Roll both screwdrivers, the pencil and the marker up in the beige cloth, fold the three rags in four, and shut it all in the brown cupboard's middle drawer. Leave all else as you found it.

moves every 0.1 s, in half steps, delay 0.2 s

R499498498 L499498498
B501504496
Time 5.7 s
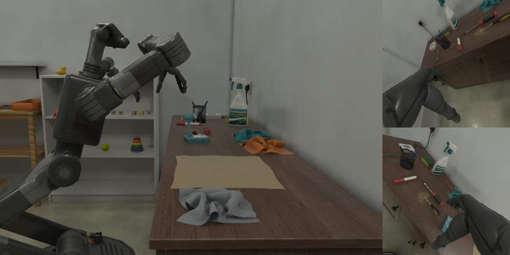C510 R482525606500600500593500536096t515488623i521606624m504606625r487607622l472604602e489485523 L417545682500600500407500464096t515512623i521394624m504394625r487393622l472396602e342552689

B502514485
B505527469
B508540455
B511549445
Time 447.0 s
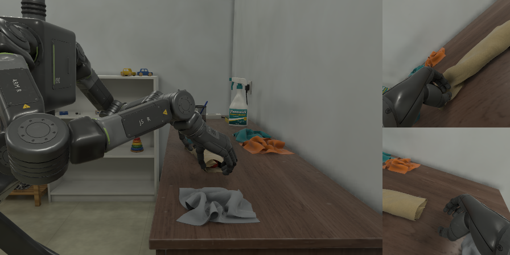C510 R521566454498591542600500503040t515520624i521575626m504575625r487575622l473577609e439536380 L507575537521598501402521497005t516461623i521441625m504441625r488446622l473444610e418550592

L490504501
Lr500501500
hold
hold
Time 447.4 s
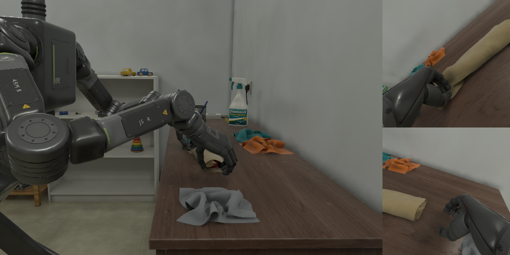C510 R521566454498591542600500503040t515520624i521575626m504575625r487575622l473577609e439536380 L505575537521598501402521497002t516459623i521442625m504442625r488447621l473445610e417550592

L500502500499500502500
L502500499500500506500t499509502i500497501m500497501r499495500l499496500
L506496498499500513500t499515502i500491501m500490501r500489500l499491500
L510494499499500519500t499518501i500487500m500486500r500484500l500486500
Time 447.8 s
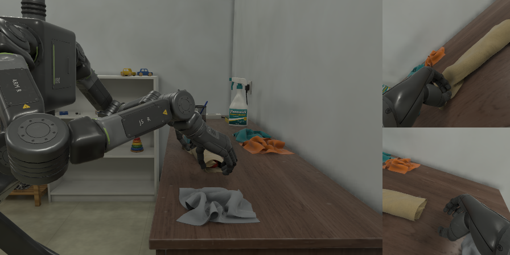C510 R521566454498591542600500503040t515520624i521575626m504575625r487575622l473577609e439536380 L505575537520598500402520497003t516460623i521441625m504442625r488447622l472444610e418550592

L513494501498500523500t499517501r501489500l499486500
L513496501498500523500t500514501i500492500m500492500r500490500l500489500
L511498501501500516500t500511500i500494500m500494500l501494499
L508500500501500510500t500503500
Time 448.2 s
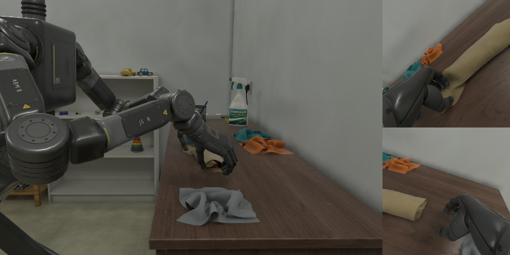C510 R521566454498591542600500503040t515520624i521575626m504575625r487575622l473577609e439536380 L506574537506600500400506497034t515478624i521429625m504429625r488431622l471428610e425549590

Lt500498500i500497500
Lt500496500r500501500l500501500
Lt501489499i500503500m500501500r500504500l500504500
Lt501483497i500508499m500504500
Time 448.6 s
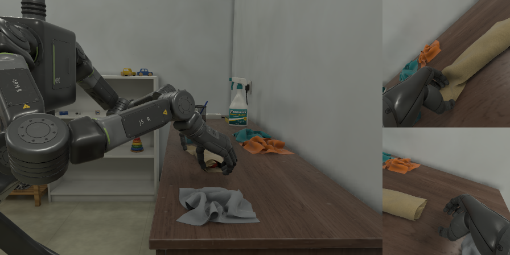C510 R521566454498591542600500503040t515520624i521575626m504575625r487575622l473577609e439536380 L507574537501600500400501497038t515479624i521427625m504426625r488428622l473426609e427548589

Lt501481495i500510498m500505499
Lt500490497i500507499m500505499r500503500l500503500
Lt499514502i500494501m500498501r500496500l500496500
Lt499517504m500496502
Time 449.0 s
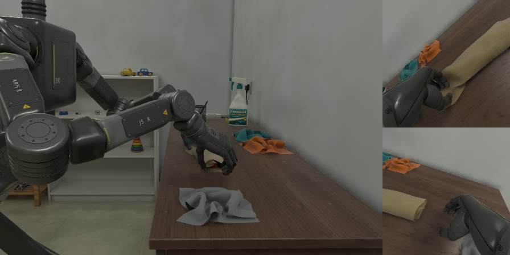C510 R521566454498591542600500503040t515520624i521575626m504575625r487575622l473577609e439536380 L508575537501600500400501497013t516462620i521436624m504432624r488432622l473430609e427548589

Lm500495502
Li500496501m500496501
Li500497501
L501502502i500497501
